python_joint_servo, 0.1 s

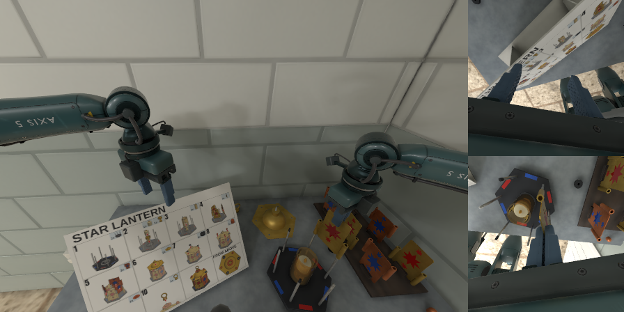R joints 102 71 -101 122 -86 89 31, 370 -297 253, -1 0 -100, 34 -94 0, 1. L joints 113 42 -100 110 -72 90 -145, 414 157 333, 0 1 -100, -52 -85 -1, 68. Torso joints 488. Base. Camera 119 -6 618, 85 -6 -53, -7 -100 0
right.servo_j([1.788, 1.246, -1.756, 2.137, -1.496, 1.553, 0.539])
right.gripper.move(0.001)
left.servo_j([1.976, 0.737, -1.744, 1.917, -1.261, 1.574, -2.538])
left.gripper.move(0.068)
torso.move(0.488)
base.move(0.000, 0.000, 0.000)

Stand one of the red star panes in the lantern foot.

right.servo_j([1.784, 1.245, -1.757, 2.136, -1.500, 1.549, 0.538])
right.gripper.move(0.000)
